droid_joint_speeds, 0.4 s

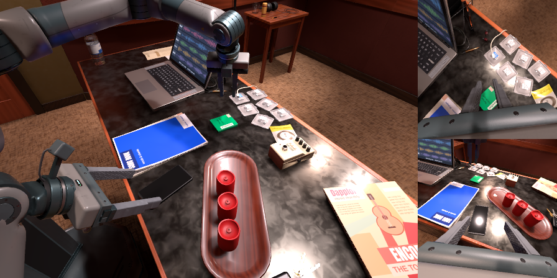R joints 39 10 -44 134 -141 98 19, 495 94 114, 38 64 -67, 85 -53 -2, 100. L joints 100 61 -105 89 -100 93 123, 615 554 101, -2 29 -96, 100 9 1, 32. Torso joints 753. Camera 730 -153 560, -19 69 -70, 97 24 -2

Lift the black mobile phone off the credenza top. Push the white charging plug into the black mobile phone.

[0.18, -0.02, -0.42, -0.12, -0.10, -0.05, 0.31, 0.22, -0.07, -0.11, 0.01, -0.78, 0.11, -0.08, -0.36, 0.79, -0.002]
